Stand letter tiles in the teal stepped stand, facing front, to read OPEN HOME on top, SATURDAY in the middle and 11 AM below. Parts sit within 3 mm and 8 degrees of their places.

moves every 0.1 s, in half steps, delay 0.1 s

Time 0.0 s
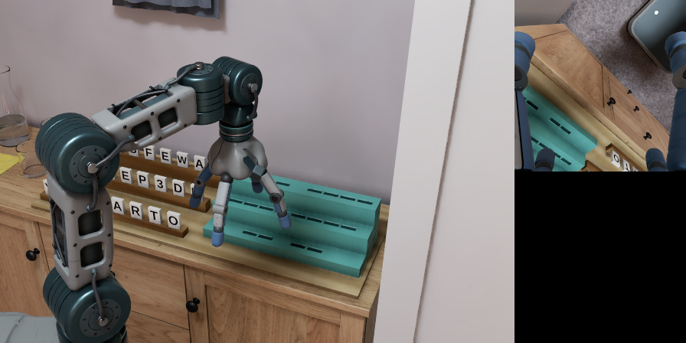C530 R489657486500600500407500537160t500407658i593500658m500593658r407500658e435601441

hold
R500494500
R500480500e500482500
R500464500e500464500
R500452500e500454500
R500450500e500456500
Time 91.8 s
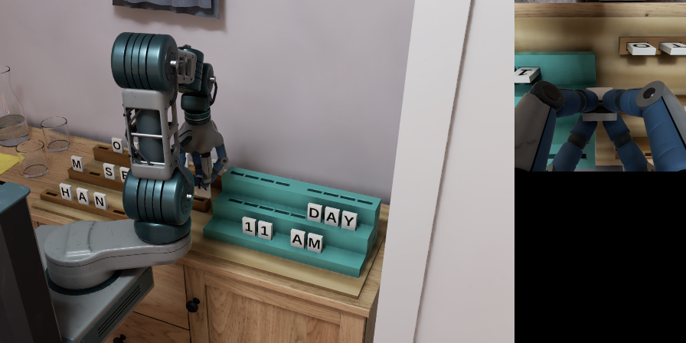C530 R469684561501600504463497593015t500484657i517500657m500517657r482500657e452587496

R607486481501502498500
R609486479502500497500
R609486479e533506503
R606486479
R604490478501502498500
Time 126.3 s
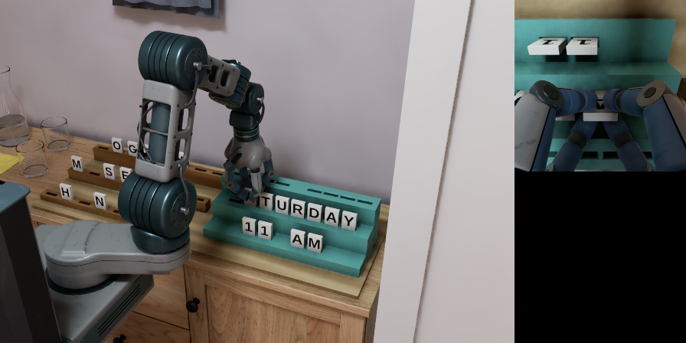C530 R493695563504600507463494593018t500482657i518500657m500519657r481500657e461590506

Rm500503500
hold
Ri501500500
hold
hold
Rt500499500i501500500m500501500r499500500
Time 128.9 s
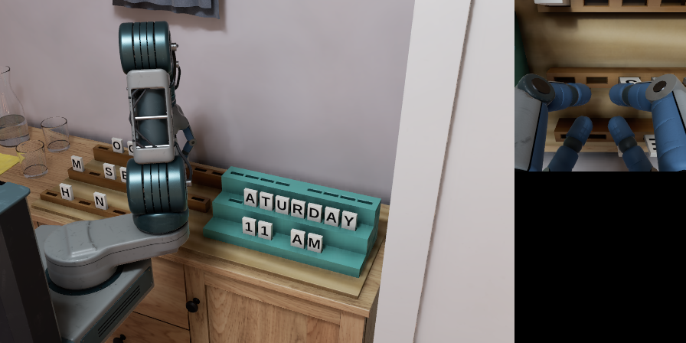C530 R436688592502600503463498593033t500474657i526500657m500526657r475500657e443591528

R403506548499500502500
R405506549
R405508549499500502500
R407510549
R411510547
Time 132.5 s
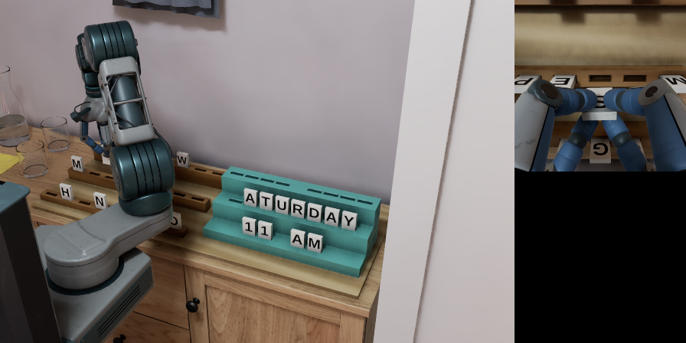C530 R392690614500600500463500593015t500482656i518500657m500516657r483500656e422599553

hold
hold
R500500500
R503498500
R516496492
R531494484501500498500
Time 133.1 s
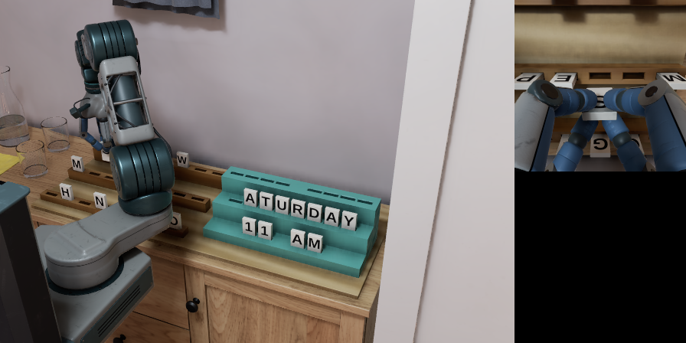C530 R394689614500600500463500593015t500482656i518500657m500516657r483500656e423598552

R548492475
R562490467503500500500
R579486458
R591484453
R595484451
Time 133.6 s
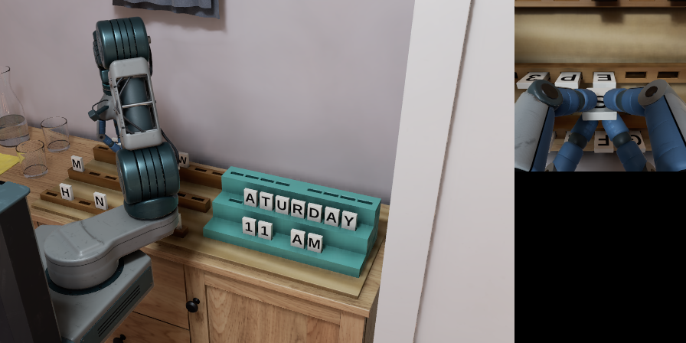C530 R412686605500600502463498593015t500482656i518500657m500516657r483500656e434593540

R595486451
R595486451501500498500
R595486451
R595486451
R595486451501502498500
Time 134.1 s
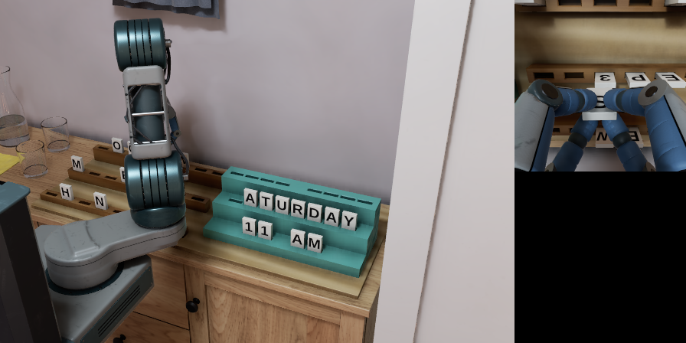C530 R437682591501600503463497593015t500482656i518500657m500516657r483500656e445589523

R595488451
R595488451
R595490451
R595492451501500498500
R593494451
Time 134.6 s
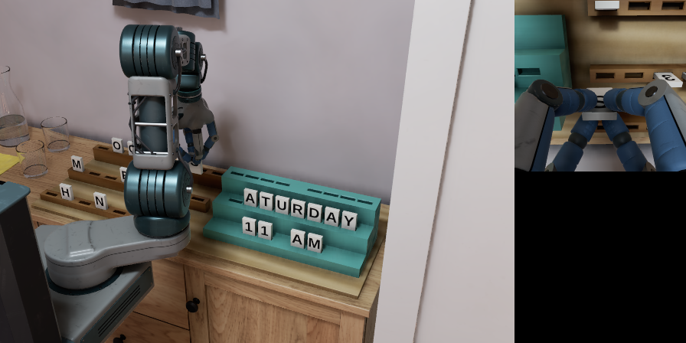C530 R462679578501600505463496593015t500482656i518500657m500516657r483500656e452588509

R589496453
R577500461e520502472
R562502470501500498500
R543502478
R527502486501502498500
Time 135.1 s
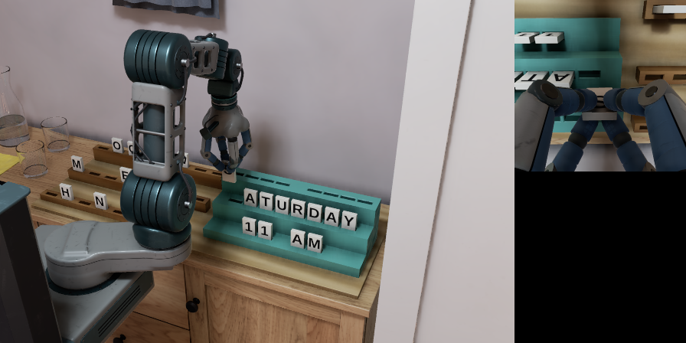C530 R481679569501600506463495593015t500482656i518500657m500516657r483500656e456588502

R512502494
hold
hold
hold
R500500500
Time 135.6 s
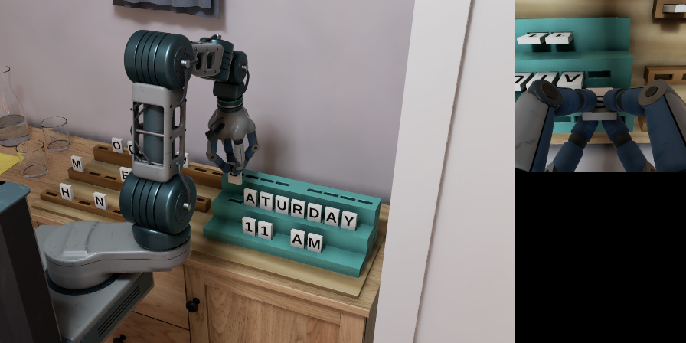C530 R483679568502600506464495593015t500482656i518500657m500516657r483500656e456588502

R500504500
R500520500
R500538497
R500548497
R500546500501500498500
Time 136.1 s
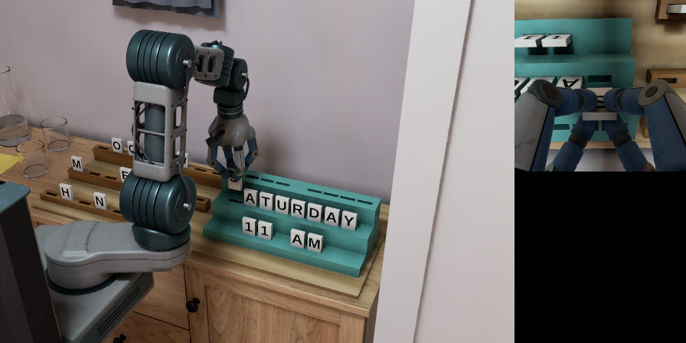C530 R483686567502600506464495593015t500482656i518500657m500516657r483500656e457589504

R500536500
R500528500
R500520500500500500500
R500516500
R500512500
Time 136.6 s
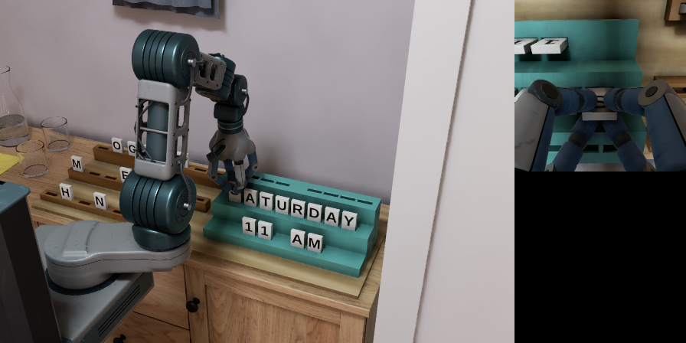C530 R483693568502600506464495593015t500482656i518500657m500516657r483500656e458589507

R500510500
R500506500
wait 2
Rt500504498i492499496m501492496r507499497
R500500500t500501500i497500499m500497499r502500499
Rt500499500i501500500m500501500r499500500
Rt500497500i503500500m500503500r497500500
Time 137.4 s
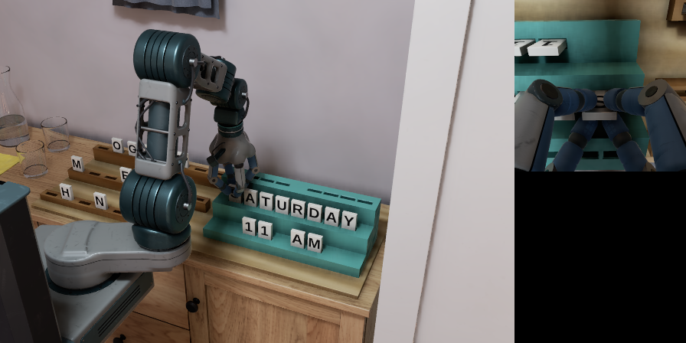C530 R483695568502600506464495593017t500481657i519500657m500517657r482500657e459590508

hold
hold
hold
hold
R500498500t500499500i502500500m500502500r498500500
R498494499
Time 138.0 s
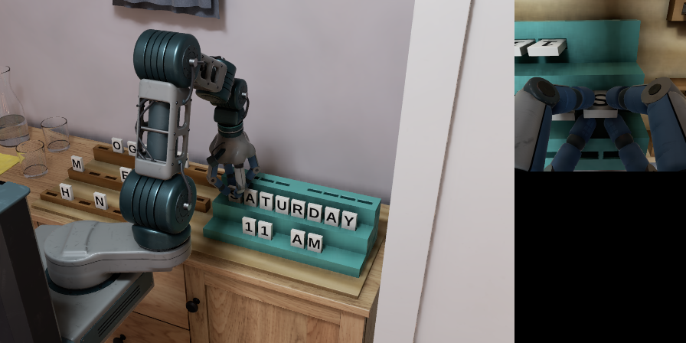C530 R483695568502600506464495593021t500479657i521500657m500519657r480500657e459590508

R498490499t500497500i503500500m500505500r496500500
R500484500t500497500i503500500m500505500r496500500
R500478500t500497501r496500501
R498472503t500498501i502500501
R491470511
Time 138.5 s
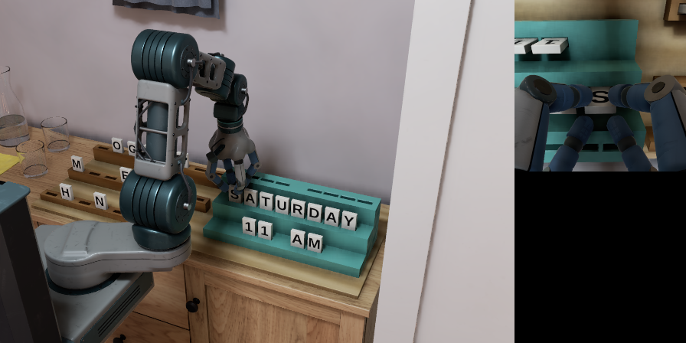C530 R483691567503600506464495593031t500475657i525500657m500525657r475500657e458589506

R475476531497500500500t500499500
R456486552
R442494569
R437496575499498502500
R436498577
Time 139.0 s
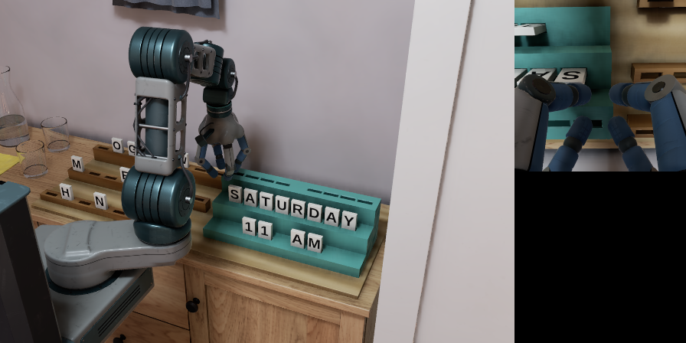C530 R473686580502600505464496593032t500474657i526500658m500525657r475500657e455590515

R435500579499500502500
R435500579
R436500577499500502500
R436502577
R435504576
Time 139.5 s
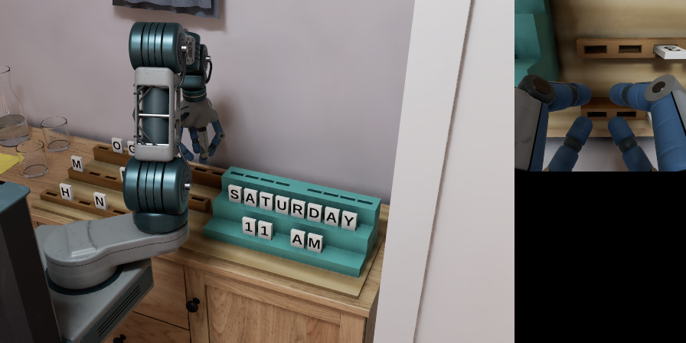C530 R456686600501600503464498593032t500474657i526500658m500525657r475500657e449593534

R435504579500498500500e472526570
R436504577e471530572
R437506575499500502500
R440508572
R449510561500500500500
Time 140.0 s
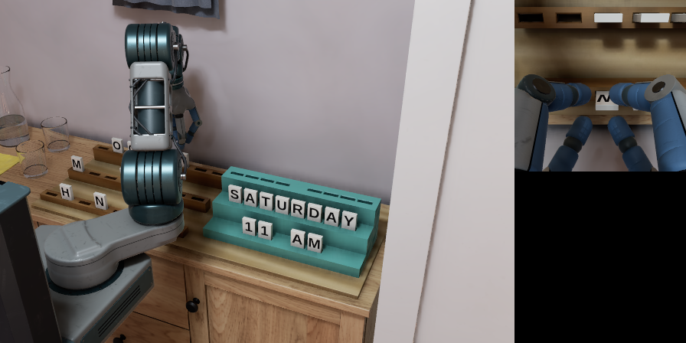C530 R438687620500600501463499593032t500474657i526500658m500525657r475500657e441600553

R460508547500500500500
R473506534
R483506522500498500500
R491504511
R498500503500500500500
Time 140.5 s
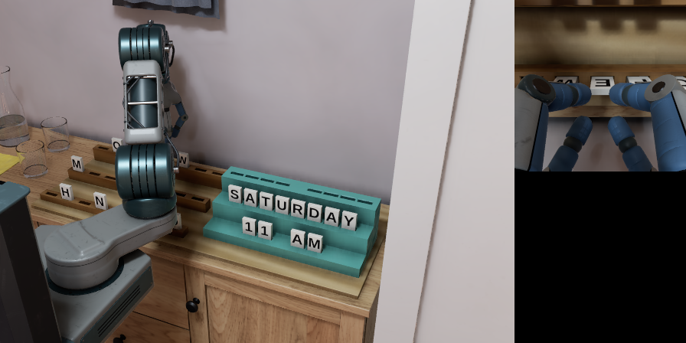C530 R430689631501600500463500593032t500474657i526500658m500525657r475500657e436604561

hold
hold
R500522500
R502544501
R502554501
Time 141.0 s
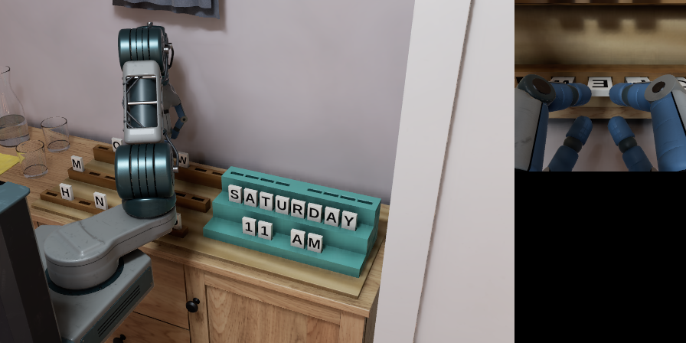C530 R430694631500600500463500593032t500474657i526500658m500525657r475500657e436606563

R500550500t500505500i494500500m500496501r505500500
R500540497
R500526500t500505500i494500500m500496500r505500500
R500512500t500505500i494500500m500494500r505500500
Rt500505500i494500500m500494500r505500500
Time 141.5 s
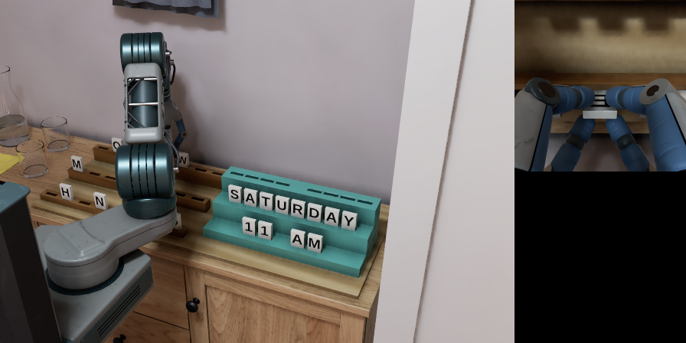C530 R430703631500600500463500593022t500480657i520500658m500521658r480500658e436608565

Rt500505500i494500500r505500500
Rt500501499i497500498m500497498r503500498
Rt500504498i492500496m500493496r507500496
Rt500506496i488500493m500488493r512500493
R502492501t500507496i487500493m500488494r512500494
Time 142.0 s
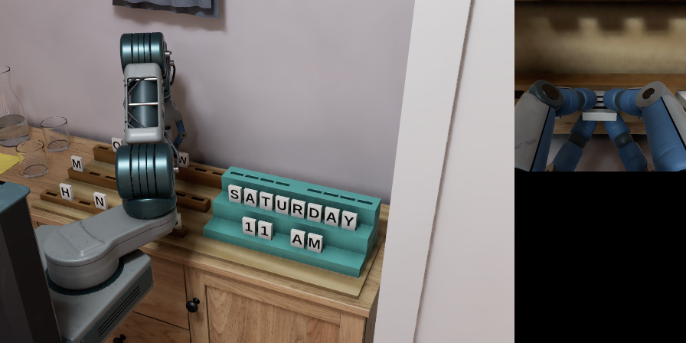C530 R430703631500600500463500593017t500482657i517500658m500518657r482500657e436608565

R502484501
R500470500
R500456500i489500494
R500446500
R500442500
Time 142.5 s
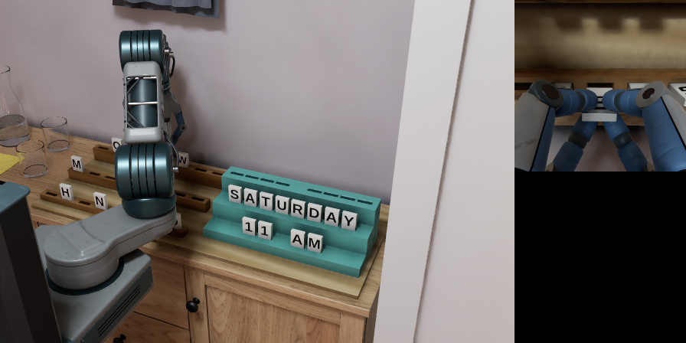C530 R430694631500600501463500593016t500483656i516500657m500518657r483500657e436605563

R500450500
R500464500
R500482500
R500494500
hold
